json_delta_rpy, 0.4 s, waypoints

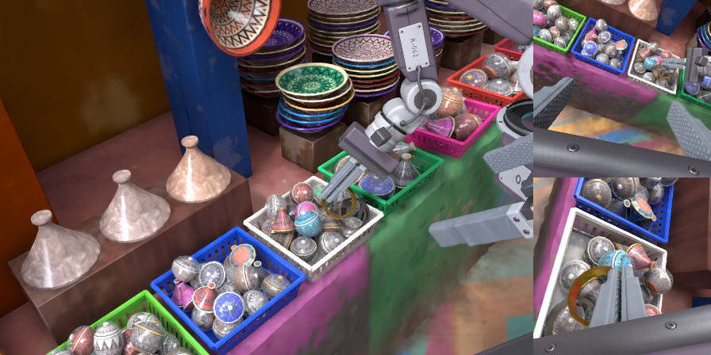R 349 -391 153, 66 -12 -74, 60 -51 61, 3. L 368 16 453, 27 -68 -68, -86 -48 14, 110. Camera 668 335 790, -21 -78 -59, -94 32 -10

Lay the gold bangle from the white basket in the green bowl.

{"right": {"position": {"x": -29.0, "y": -83.0, "z": 49.1}, "rotation": {"roll": 10.7, "pitch": -7.4, "yaw": -22.3}, "grip": 0.00}, "left": {"position": {"x": -0.2, "y": 0.0, "z": 0.1}, "rotation": {"roll": -0.1, "pitch": 0.0, "yaw": 0.0}}}
